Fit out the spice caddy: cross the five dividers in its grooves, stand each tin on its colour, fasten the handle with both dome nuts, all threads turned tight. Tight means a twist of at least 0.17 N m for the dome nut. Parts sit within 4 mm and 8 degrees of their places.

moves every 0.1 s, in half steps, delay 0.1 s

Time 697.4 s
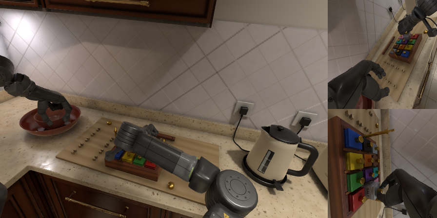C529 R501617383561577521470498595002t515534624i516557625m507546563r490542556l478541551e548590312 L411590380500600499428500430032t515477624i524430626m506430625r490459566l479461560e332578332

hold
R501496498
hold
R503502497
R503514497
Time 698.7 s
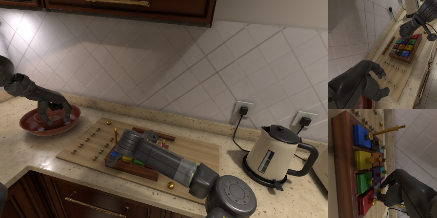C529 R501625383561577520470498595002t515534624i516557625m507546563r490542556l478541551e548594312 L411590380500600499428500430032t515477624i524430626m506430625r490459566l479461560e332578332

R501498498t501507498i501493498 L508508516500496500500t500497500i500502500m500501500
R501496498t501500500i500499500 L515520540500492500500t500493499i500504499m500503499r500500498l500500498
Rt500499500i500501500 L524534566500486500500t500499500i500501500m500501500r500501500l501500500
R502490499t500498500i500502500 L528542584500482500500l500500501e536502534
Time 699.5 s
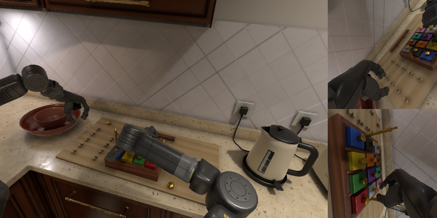C529 R501618385559579518472498596009t515530624i516562626m507545564r490542557l478541552e547591313 L419604407500600499443499418029t515475624i524431626m506431625r490460566l479461560e345580344

R497474552494522531500m500499507r500497504l501498505 L531548595502480499500
R498488556494522533500m500500504r500499505 L533548595502480499500
R498496556494522533500l500500503 L533550595502480499500e574508537
R498494554497522534500m500500502r500500504 L533548593502478501500
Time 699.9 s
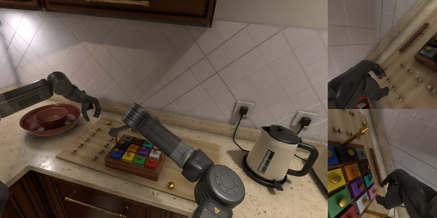C529 R500615396542591506488499599014t515526624i515568626m507544569r490541563l479539557e540590317 L425615426501600498454499411029t515475624i524431626m506431625r490460566l479461560e359582352

R498494554498522533500r500500502l500500502 L531544593504478501500
R499496552500524533500r500500502 L532546591504480499500
R499498550502522531500m499500502l500500502 L529548586502482499500
R498498546501520529500r500500501 L526548574502484501500
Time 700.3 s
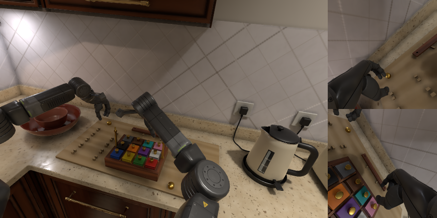C529 R498615407520598500504500600014t515526624i515568626m507544571r490541565l478539559e532591321 L431625445501600499467499406029t515475624i524431626m506431625r490460566l479461560e379586358

R500496546504520530500m500500502 L519546551502488501500
R498496548506522531500m500500502 L511544526
R499496550506522531500m500500502 L503532505
R497496550506522531500 L499514498
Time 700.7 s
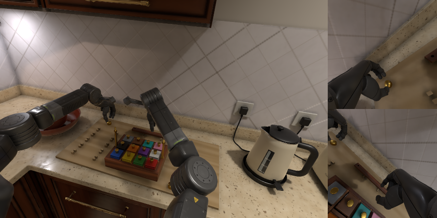C529 R497615417498600500519500598014t515526624i515568626m506543574r490540566l478539560e524591324 L434634453500600499472499404029t515475624i524431626m506431625r490460566l479461560e392590359

R497498542507518527500
R499498529507514519500
R502498514505508511500
R503498503
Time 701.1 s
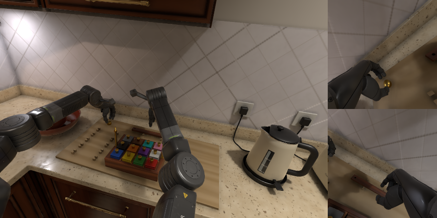C529 R496615425484599504529500596014t515526624i515568626m506543574r490540566l478539560e519590326 L433635453500600500472500404029t515475624i524431626m506431625r490460566l479461560e391591359

hold
hold
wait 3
L503496495
hold
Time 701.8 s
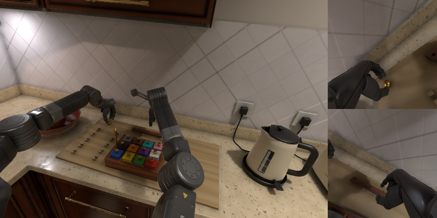C529 R496615425484599505529500596014t515526624i515568626m506543574r490540566l478539560e519590326 L433635453500600500472500404029t515475624i524431626m506431625r490460566l479461560e391591359

hold
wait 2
Rt500495501i500506501m500500505
Rt500483502i500519502m499506525
Rt500471501i506530500m498530545
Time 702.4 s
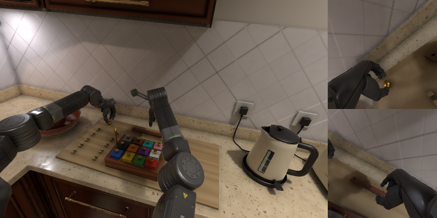C529 R496615425484599505529500596023t515521625i515575627m506543582r490540566l478539560e519590326 L434635453500600500472500404029t515475624i524431626m506431625r490460566l479461560e391590359

Rt500468498i506528498m499554544
Rt500477497i505519497m501551525
Ri504509498m502537506
hold
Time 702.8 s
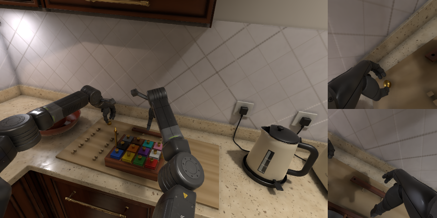C529 R496615425484599505529500596096t515489623i521604625m506599626r490540566l478539560e519590326 L434635453500600500472500404029t515475624i524431626m506431625r490460566l479461560e391590359

hold
R502504499t500503501i501496501m500495500
R503510503t500509501i501490501m500488500
R503514505t500514501i500488500m500488500
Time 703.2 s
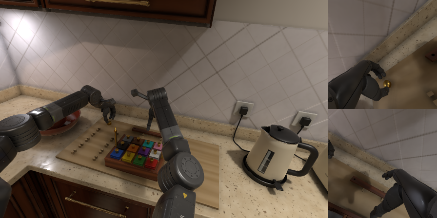C529 R496617426484599505529500596088t515494624i524597626m507597625r490540566l478539560e518591326 L434635453500600500472500404029t515475624i524431626m506431625r490460566l479461560e391590359

R504514507t500513501i500489500m500488500
R504514507t500511500i500489500m500488500
R503514505t500512500i500488500m500488500
R503514503t500511500i500489500m500488500e488496503
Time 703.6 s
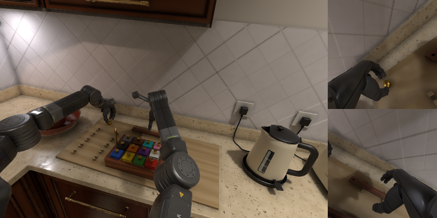C529 R497620428484599505529500596062t515507625i524585626m506584625r490540566l478539560e516591327 L434635453500600500472500404029t515475624i524431626m506431625r490460566l479461560e391590359

R503514505t500511500i500489500m500488500e488492501
R503512505t500510500i500490500m500493500
R503514505t500509500i500495500m500495500
R503514505t500503500i500496500m500497500
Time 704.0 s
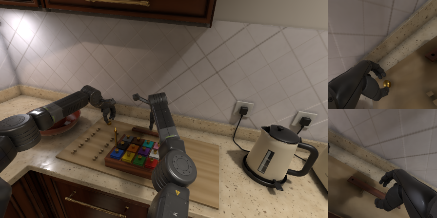C529 R497623430484599505529500596038t515520625i524573626m506573625r490540566l478539560e514590327 L434635453500600500472500404029t515475624i524431626m506431625r490460566l479461560e391591359

R503514503t500499500i500499500m500499500
R502514501t501504499i500496499m500497499l501500499
R502514501t500502500i500499500m500499500l501500500e482494503
R502516501t501505499i500498499m500498499e482494503
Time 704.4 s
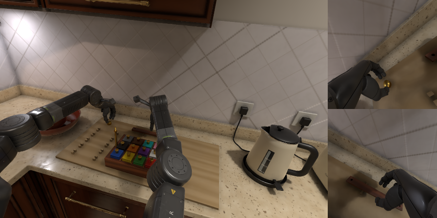C529 R497627431484599505529500596032t515523624i524570625m506570625r490540566l479539559e511590328 L433634453500600500472500404029t515475624i524431626m506431625r490460566l479461560e391590359

R504514501t500499500i500501500m500501500e482496503
R504516499t500499500e484504502
R501516498m500501501e488504503
R501518496
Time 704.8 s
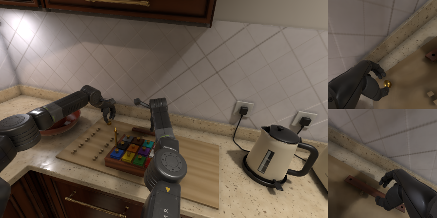C529 R498630432484599505529500596033t515523624i524570625m506571625r490540566l479539560e508590328 L433635453500600500472500404029t515475624i524431626m506431625r490460566l479461560e391590359

R501516496
R503512495
R502510493
R500506494
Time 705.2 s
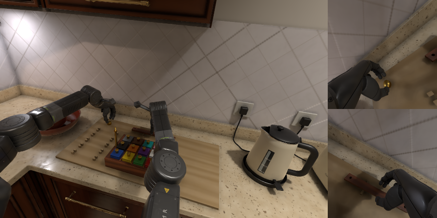C529 R498633433484599505529500596033t515523624i524571625m506571625r490540566l479539560e509592328 L434635453500600500472500404029t515475624i524431626m506431625r490460566l479461560e391590359

R500502494
hold
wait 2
R500508494t500503500i500499500m500497500
R502518491501500502500t500505500i500496500m500495500
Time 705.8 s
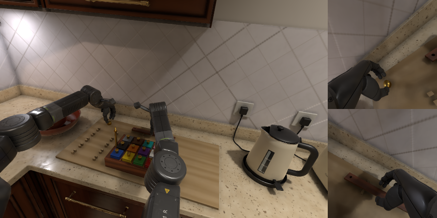C529 R498634432484599505529500596033t515523624i524571625m506571626r490540566l479539560e509592328 L433635453500600500472500404029t515475624i524431626m506431625r490460566l479461560e391590359

R502522491m500494500
R503512495t500504500i500496500m500494500
R501504496t500504500i500496500m500494500
Rt500501500m500494499
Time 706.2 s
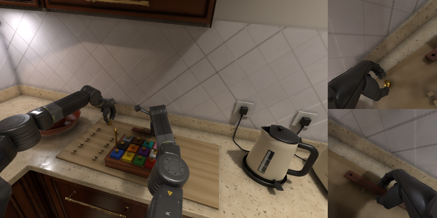C529 R498638432483598505529500596023t515527624i524566625m506565626r490540566l479539560e510595328 L434635453500600500472500404029t515475624i524431626m506431625r490460566l479461560e391590359

Rt500499500i500496500m500500499
Ri500496500
Ri500496500
R502494493t500508498i500499499m500496499
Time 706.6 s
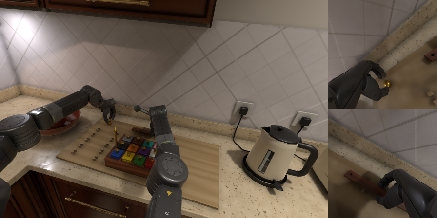C529 R498638432483598505529500596022t515526625i524563625m507564625r490540566l479539560e510595328 L433635453500600500472500404029t515475624i524431626m506431625r490460566l479461560e391590359

R500474494t501515496i499497498m499492498r500500497l500500498
R500452492t502520494i499494497m499491497
R494436477t502518495i499493498r500500497l501500497
R491436459i499492498m500491497r500500497l501501497
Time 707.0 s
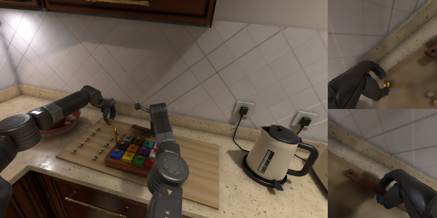C529 R497632432483598505529500596019t515529624i524563625m506563625r490540563l479539558e513592327 L434635453500600500472500404029t515475624i524431626m506431625r490460566l479461560e391590359

R488434445t501516496r500500497
R482432430r500500497l500500498e571476477
R474426416r500500497l500500498e570468473
R471426406
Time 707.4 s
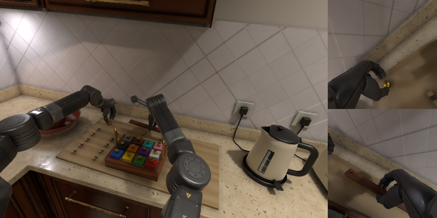C529 R493617418483598506529499596019t515528624i524563625m506562625r490540560l479539554e530587322 L434635453500600500472500404029t515475624i524431626m506431625r490460566l479461560e391590359

R471426406t501517495m499491496r500501497l500501498
R471424406498498501500
R470424409
R470430409r499501499l500501499
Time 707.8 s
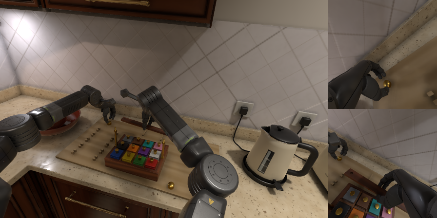C529 R488604402483598506528499596019t515528624i524563625m506562625r490541557l479540552e539581317 L434634453500600500472500404029t515475624i524431626m506431625r490460566l479461560e391590359

R471446414e518470483
R483484442e515488488
R492518471r500501499l500501499e509504496
R498524492
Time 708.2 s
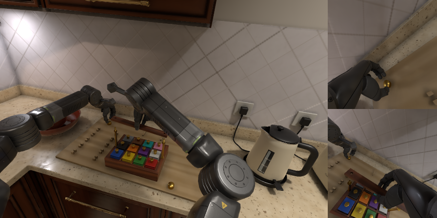C529 R484598388483598505528500596019t515528624i524563625m506562625r490542556l478542551e542578314 L433634453500600500472500404029t515475624i524431626m506431625r490460566l479461560e392590359

R499510498
hold
hold
hold
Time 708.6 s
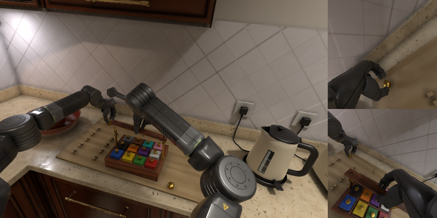C529 R484600388483598505528500596019t515528624i524563625m506562625r490542556l478542551e543579314 L434635453500600499472500404029t515475624i524431626m506431625r490460566l479461560e392590359

hold
R502502501501496498500 L497510495t500497500i500504500m500504500
R503508503505492497500 L494520493t500495500i500505500m500505500
R502510501 L494524493i500506500m500505500
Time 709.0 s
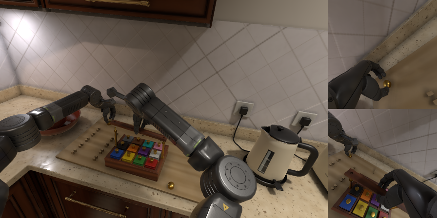C529 R484600388484599505526499596019t515528624i524563625m506562625r490542556l478542551e543580314 L433636453500600500472500404026t515474624i524433626m506433626r490460566l479461560e390592359

R501510498 L498514494t500496500i500506500m500506500
R501508498 L501508496t500501500i500501500m500505500
R501510498499500498500 Lt500498499i500502499m500502499
R499510498498500494500 Lt501491497i499505498m500503498r500500498l500500498
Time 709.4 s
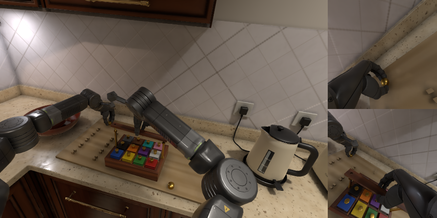C529 R484603389484599506525498597019t515528624i524563625m506562625r490543556l478542551e544581313 L433639452500600500472500404020t515472625i524437626m506438626r490460566l479461560e389593359

R498510499498500494500 Lt501484496i499507498m500504497r500500497l501500497
R499506498499500496500 L499496496t501488497i499505498m500504498
Li499506498r500500497l501499497
Lr500500497
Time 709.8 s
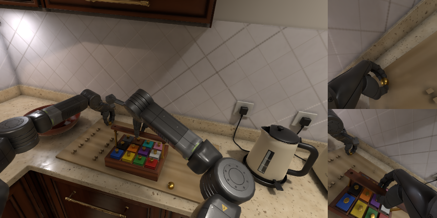C529 R484605389488599505525498597019t515528624i524563625m506562625r490542556l478542551e543581314 L433639452500600500472500404017t515470624i524437625m506438625r490460563l479461557e389593359

Ll500500498
Lr500500497l500500498
hold
Lr500499497l500499498
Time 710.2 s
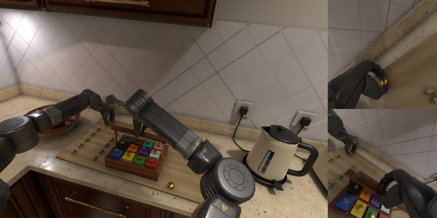C529 R484605389488599505525498597019t515528624i524563625m506562625r490542556l478542551e543581314 L433639452500600500472500404017t515470624i524437625m506438625r491460560l479460554e389593359

R499502498
R499508498
R499512496 Lr499499498l500499498
R501510496t500516496m500490496r500501500
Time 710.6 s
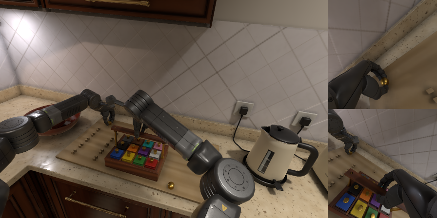C529 R484606389488599505524498597019t515528624i524563625m506562625r490542556l478542551e543582314 L433639452500600500472500404017t515470624i524437625m506438625r491459558l479459552e389593359

R501506498
Lr500498499
hold
hold
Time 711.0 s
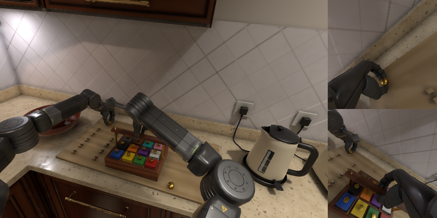C529 R484607389488599505525498597019t515528625i524562625m506562625r490543556l478542551e543583314 L433639452500600500472500404017t515470624i524437625m506438625r490457556l478458551e389593359

R501498498t500509498i499497499m500495498 L501476496
R501496498t500501500i500500501m500499500 L502454493
R501494496t500499500i500501500m500501500 L512434474502498499500
R501492496t500499500i500502500m500502500 L520428449e453456496
R499476496t500498499i500502499m500502499 L527430429500498500500t501488497i499507498m499505498
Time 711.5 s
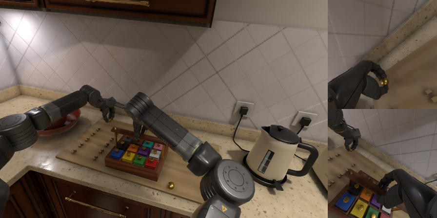C529 R484607389488599505525498597022t515526625i524563625m506563626r490543556l478542551e543583314 L434630450500600500473500404017t515470624i524437625m506438625r490457556l478458551e384587359

R502460491t500498500i500503500m500503500 L532436417t502486496i499508498m499506498
R507454465499496498500t500496500i500503500m500504500 L537442412498498501500t502484495i499509497
R521464437499494496500t500498500i500503500m500505500r500500503l500499501 L537442412
R533484415498494494500t500500499r500498506l501498505e550490460 L539442411500496500500i498510497m500507497
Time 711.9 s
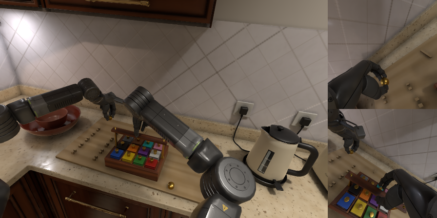C529 R485600385489599505523498597028t515523625i524567625m506567625r490543556l478542551e546579312 L440618434500600500474500403016t515469624i524437625m506438625r490457556l478458551e375579357

R544508406496494493500t500501500i500502500r500496505l501497505e560502451 L539442411
R553530410496492493500r500498505l501498505e564514444 L539442413
R560546422496492493500r500501503l500500503 L538446416498498501500
R568558437496492493500r500501503l500500503 L537444414
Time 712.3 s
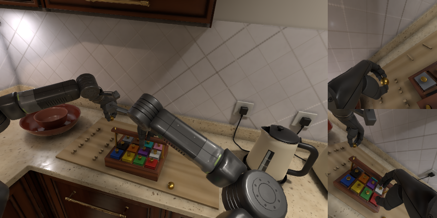C529 R494603367493600503518498598030t515524625i524569625m506569625r490540563l479539556e559582300 L448607417500600501476501403016t515469624i524437625m506439625r490457556l478458551e373573355

R571566448496492493500r500500502 L537446414498498501500e510460489
R573570462496494493500 L534454417498498501500
R571576471497494495500r500499501l500500501 L532470423
R567578480497494495500 L520500449498498501500
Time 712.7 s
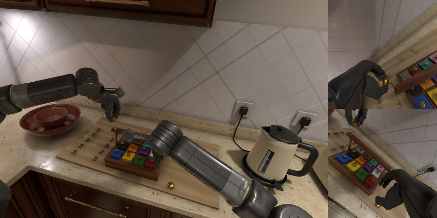C529 R511619357498600501513499599030t515524625i524569625m506569625r490541565l478539559e570591286 L456597398500600501477501403016t515469624i524437625m506439625r490457556l478458551e375566353

R558578485 L507520480
R535568491499498496500 L499522496
R513550495
R499524498
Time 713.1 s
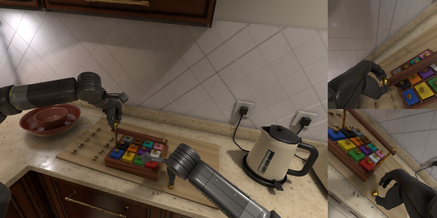C529 R519632355500600500511500599030t515524625i524569625m506569625r490540566l478539559e574598278 L457600395500600500478500402016t515469624i524437625m506439625r490457556l478458551e376567353

R499506498500500500500 Lt500490497i499508498m500504499
R498498499
L498498499
hold
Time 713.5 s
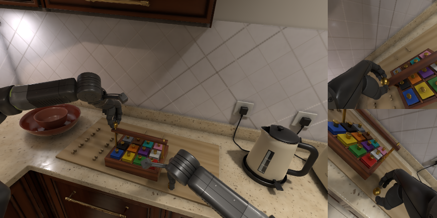C529 R519634355500600500511500599030t515524625i524569625m506569625r490540566l478539559e574598278 L457600395500600500478500402017t515470624i524438625m506438625r490457556l478458551e376567353

hold
hold
R496498499 L496498501
hold
R496498499
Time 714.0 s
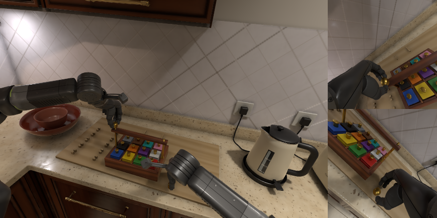C529 R519634355500600500511500599030t515524625i524569625m506569625r490540566l478539559e574598278 L457601396500600500478500402017t515470624i524438625m506438625r490457556l478458551e375567353

L498498499
hold
hold
R500510500t500505499i500497500m500496500e501498498 L499504498
R500522500t500506499i500496500 L502510499502502499500t502489497
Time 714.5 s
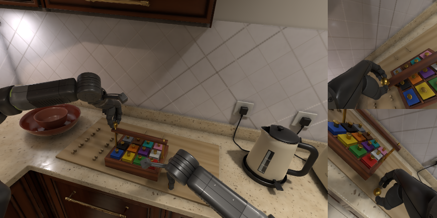C529 R519635355500600500511500599029t515524624i524569625m506569625r490540566l478539559e574598278 L457601396500600500478500402017t515470624i524438625m506438625r490457556l478458551e375567353

R500524500t500505500m500496500 L502512499
R500518500t500503500i500496500m500495500 L499510498
Rt500500501i500496500 L499508496
R498502499t500498500m500495500 L499508498
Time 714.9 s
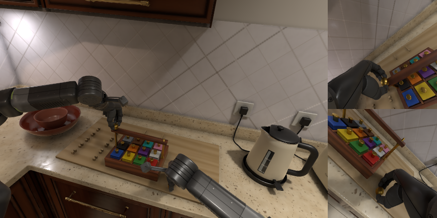C529 R519639356500600500511500599020t515529624i524564625m506563625r490540566l478539559e574599277 L457603396500600501477501403017t515470624i524438625m506439625r490457556l478458551e375569354

Rt500503499i499500500m500499499 Lt502488497
Rt501511497i499498499m500498498r500500498l501500498 Lt502486496i498509497
Rt501518495i499496499m500496498r500500497 Lt502484496m500505498
Rt501517495i499493498m500494498l501501497 L498504499i498510497m500506498
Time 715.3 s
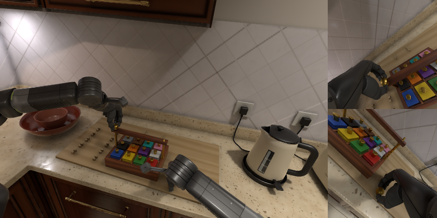C529 R519639356500600500511500599017t515531624i523564625m506563625r490540564l479539558e574599278 L458604396500600501477501403016t515470624i524438625m506439625r490457556l478458551e375569354

Ri499492498m499492498r500500497
Ri499491497m499491497r500500497l501500498 Lt502484495
Rl500500498
Rm500493497r500500497l500500498
hold
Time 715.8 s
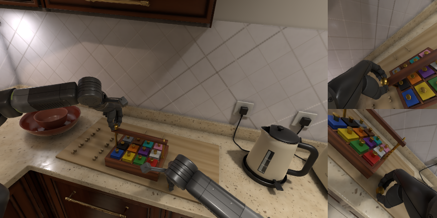C529 R519639356500600500511500599016t515531624i524563625m506562625r490540561l479540555e574599278 L458604396500600501477501403016t515470624i524438625m506439625r490457556l478458551e375569354

R499486498r500501497l500501498
R499464498
R498442499
R498428499r499501499l500501498
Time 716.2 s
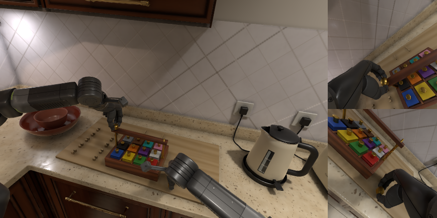C529 R519635356500600500511500599016t515531624i524563625m506562625r490541558l479541553e574597278 L458604396500600501477501403016t515470624i524438625m506439625r490457556l478458551e375569354

R497418503
R494406510
R489400521500498500500r500501499e482452534
R483396539e473446546
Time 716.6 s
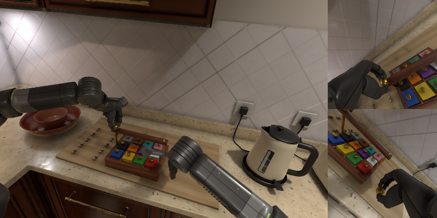C529 R519618357500600500511500599016t515531624i524563625m506562625r490542557l478542551e572590282 L458604396500600501477501403016t515470624i524438625m506439625r490457556l478458551e375569354

R476408558500496500500
R469422572500494500500
R468436583502494499500
R467452585502494499500
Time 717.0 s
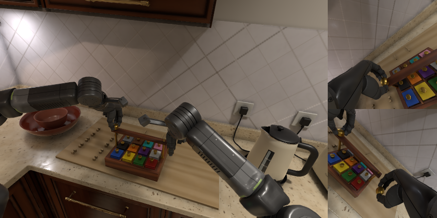C529 R514601369500600499507501600016t515531624i524563625m506562625r490542556l478542551e563581296 L458604396500600501477501403016t515470624i524438625m506439625r490457556l478458551e375569354

R473480569
R485512537
R494526510
R499516498 Lt503484495m500505498
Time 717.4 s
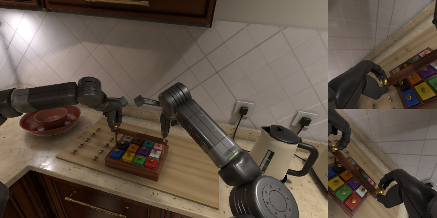C529 R510599381500600499505501600016t515531624i524563625m506562625r490542556l478542551e557581302 L458604396501600501477501403016t515470624i524438625m506440625r490457556l478458551e375569354

R499504498502500501500
hold
R499498498
hold
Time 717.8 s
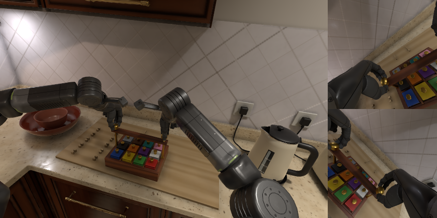C529 R510600381499600500505500600016t515531624i524563625m506562625r490542556l478542551e558582302 L458604396500600501477501403016t515470624i524438625m506439625r490457556l478458551e375569354

hold
hold
R499498498
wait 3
R499502496
R499506496498500499500
R499510496
R498508499
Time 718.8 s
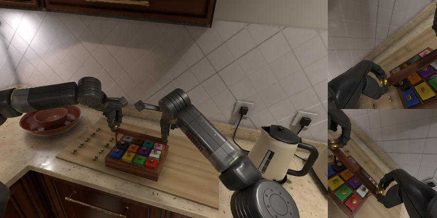C529 R510602381500600500505500600016t515531624i524563625m506562625r490542556l478542551e558582302 L458604396500600501477501403016t515470624i524438625m506439625r490457556l478458551e375569354

R498508499
R499508498
hold
hold
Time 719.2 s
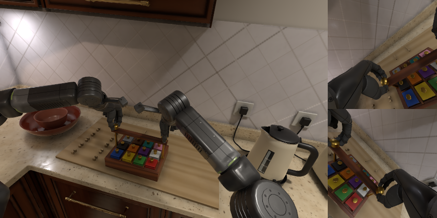C529 R510603381500600500505500600016t515531624i524563625m506561625r490542556l478542551e558583302 L457604396500600501477501403016t515470624i524438625m506439625r490457556l478458551e375569354

R499502498500534500500e488484509 L498504499499536502500
R499502498500570500500 L498504499499574502500
R498500499499590498500 L498504499498596501500t503484495i498511496m500504498
R498500499499586498500 L498504499498598499500
